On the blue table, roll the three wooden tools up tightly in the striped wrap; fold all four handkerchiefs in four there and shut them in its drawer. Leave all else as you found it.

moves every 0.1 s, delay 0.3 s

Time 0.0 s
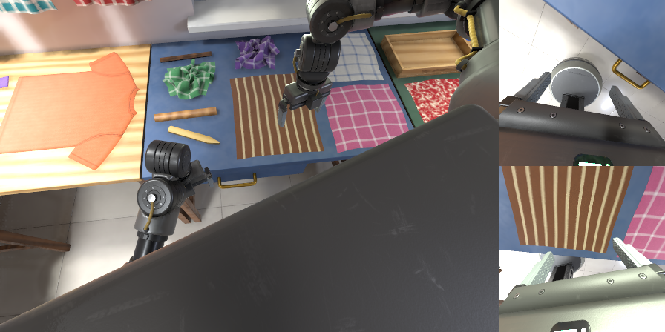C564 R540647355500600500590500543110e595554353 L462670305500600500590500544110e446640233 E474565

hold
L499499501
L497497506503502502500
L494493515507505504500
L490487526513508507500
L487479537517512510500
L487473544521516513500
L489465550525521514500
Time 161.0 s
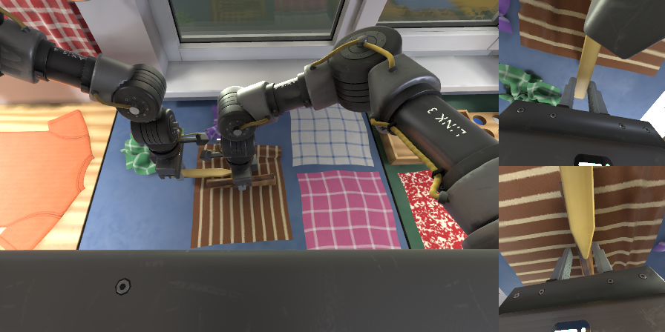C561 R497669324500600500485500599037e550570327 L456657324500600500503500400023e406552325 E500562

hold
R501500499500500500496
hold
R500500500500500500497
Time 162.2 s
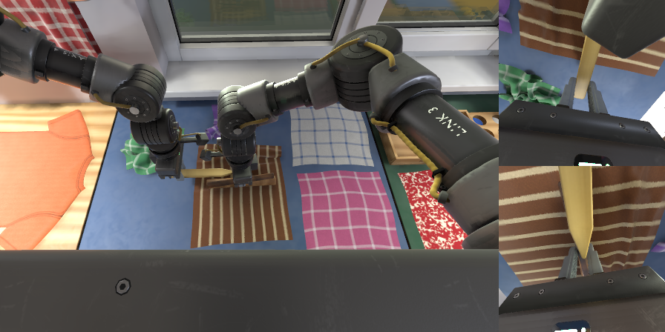C561 R497669324500600500484500599018e550570327 L456657324500600500503500400023e406552325 E500562

hold
R500500499500500500497
hold
hold
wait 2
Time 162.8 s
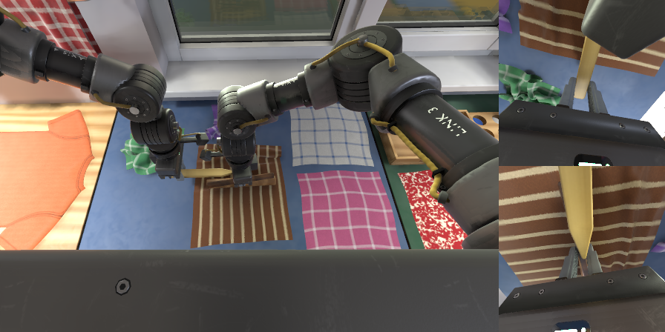C561 R497669324500600500484500599017e550570327 L456657324500600500503500400023e406552325 E500562

R501497500 L501500496
R502494500 L501501492
R502492500500501500500 L501501488
R502491500 L501501486
R503491500 L501501485500499500500
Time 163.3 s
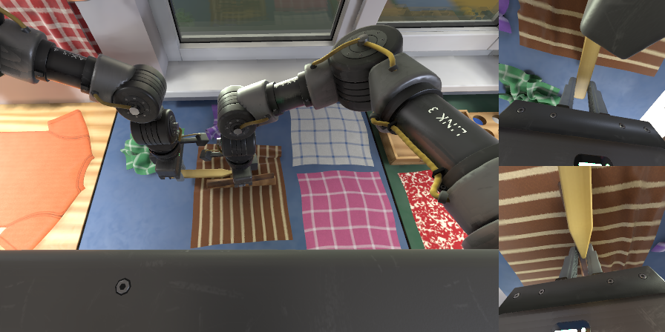C561 R498669324500600500484500599017e550570327 L456657323500600500503500400023e406552325 E500562

R504491499500501500500 L501501486
R507492498500502500500 L502501487
R510492498 L502501488
R517492497499502500500 L504502488500499500500
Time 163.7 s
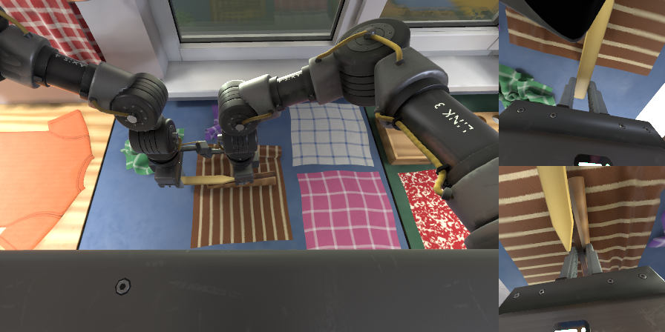C561 R499665324500600500485500599017e552567328 L456658318500600500503500400023e406553325 E500562

R523492497499502500500 L505503489
R528492496500503500500e525491504 L508504489
R530492496500503500500 L510505489
R531493495500503500500 L512506490
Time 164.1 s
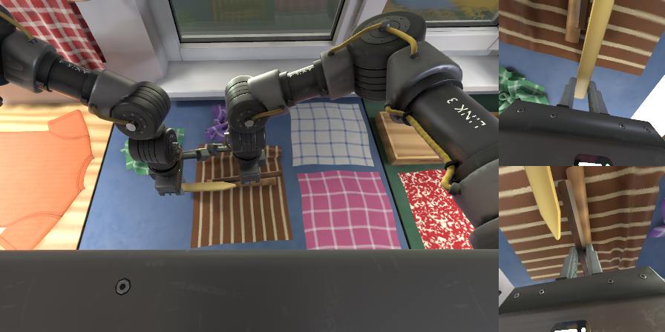C561 R504662323500600500488500599017e556565329 L457659313500600500504500400023e407555325 E500562

R531494494500503500500 L513506491
R529494495 L515507492500499500500e520506505
R527494496500502499500 L516507493
R522495497499502499500 L516507495
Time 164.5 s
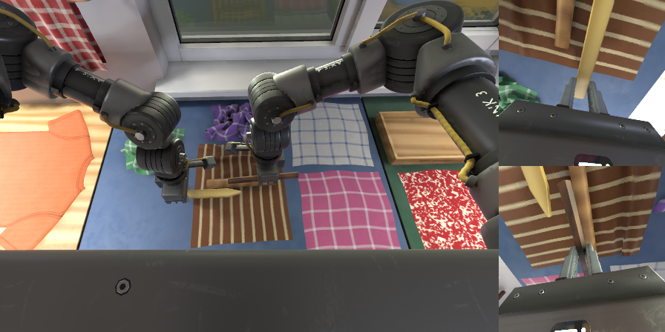C561 R515659321500600500491500600017e567563330 L461661309500600500504500400023e412558327 E500562

R517496497499502500500 L516506497
R509498498 L517507499
L518507501
L520508501
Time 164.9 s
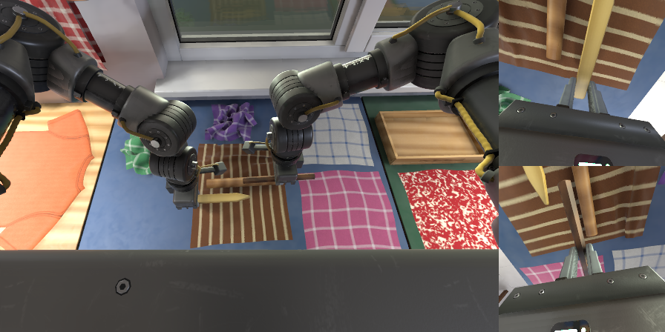C561 R525657320500600500494500600017e577560330 L467663307500600500505500400023e419560328 E500562

L521508501
L522507501
L520507501
L515507501
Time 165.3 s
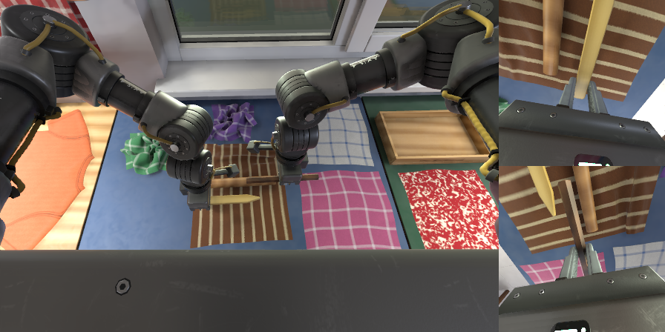C561 R527657319500600500495500600017e580560330 L475666307500600500505500400023e427564329 E500562

L510507501
L505507500
L502507500
L500507500
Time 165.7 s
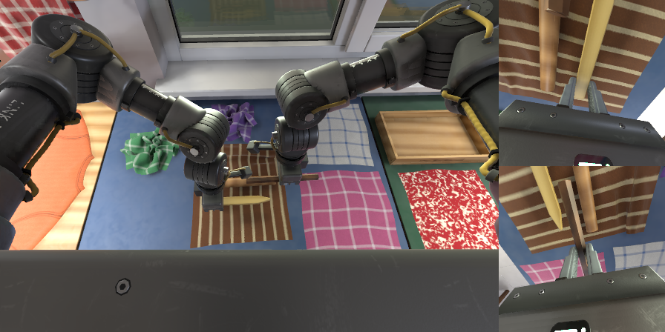C561 R527657319500600500495500600017e580560330 L482669307500600500505500400023e434567329 E500562

L500506500
L500505500
L500504500500500500513
hold
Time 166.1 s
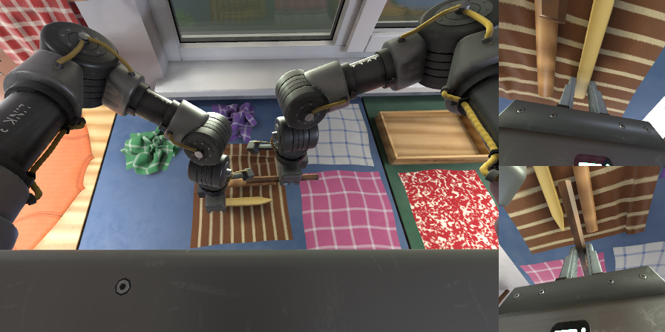C561 R527657319500600500495500600017e580560330 L483672307500600500505500400023e436569329 E500562

hold
hold
hold
hold
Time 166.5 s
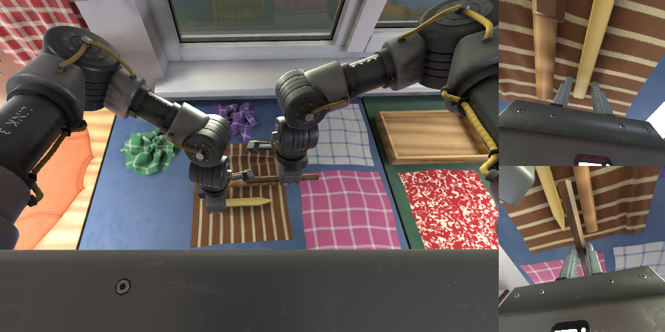C561 R527657319500600500495500600017e580560330 L483674307500600500505500400036e436571328 E500562

hold
L500497500
L500494500e502491502
L499489499e502489502
L499486499500500500503
L498484500
L497484501
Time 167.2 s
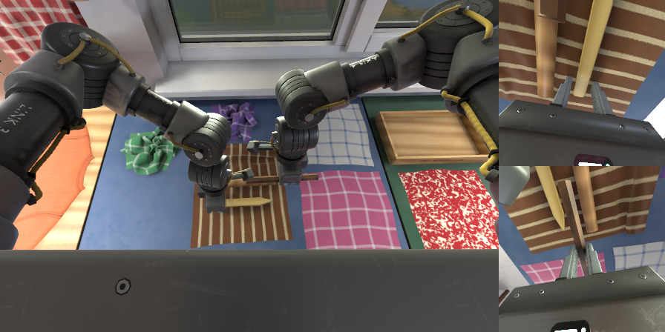C561 R527657319500600500495500600017e580560330 L483672307500600500505500400036e436570329 E500562

L492486502
L485488505
L474488509
L467488513
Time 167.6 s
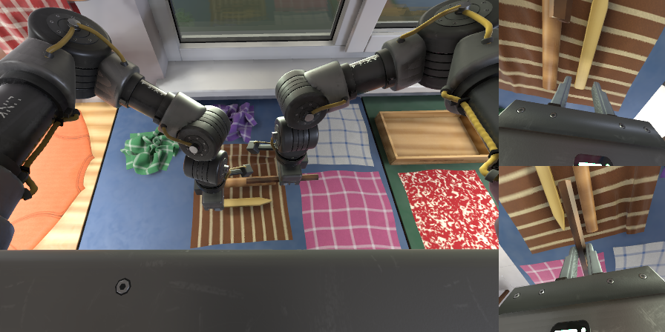C561 R527657319500600500495500600017e580560330 L482666307500600500505500400039e435565330 E500562

L462489515500500500503
L462491515e459485493
L467492513e464485493
L475493510
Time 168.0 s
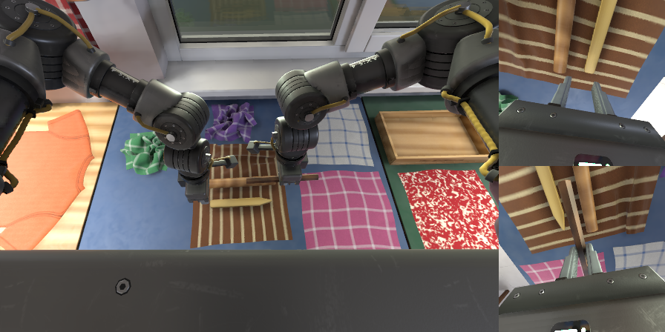C561 R527657319500600500495500600017e580560330 L471661311500600500505500400039e425560329 E500562

L485496506
hold
hold
hold
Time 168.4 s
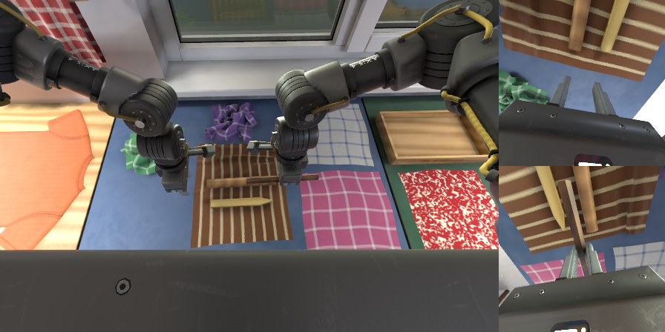C561 R527657319500600500495500600017e580560330 L459658316500600500505500400042e410555327 E500562

R494501496
R488503493
R482504490
R480504489
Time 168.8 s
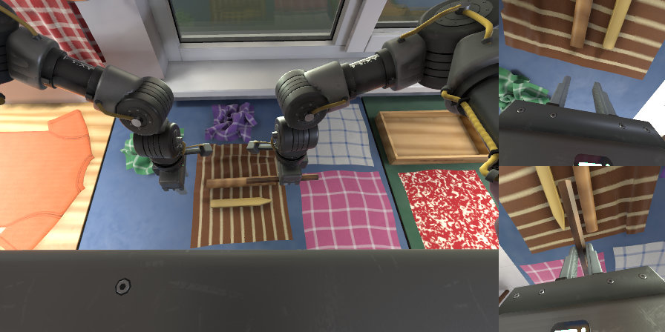C561 R527657319500600500495500600017e580560330 L458658317500600500505500400042e409554326 E500562

R478504487
R478505487
R477506487e473504499
R476506486e472505498
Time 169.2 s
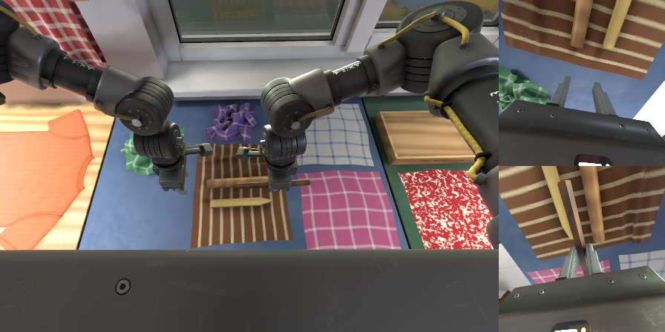C561 R520658315500600500495500600017e573563330 L458658317500600500505500400042e409554326 E500562

R477505487
R479506488
R481506489
R483507490
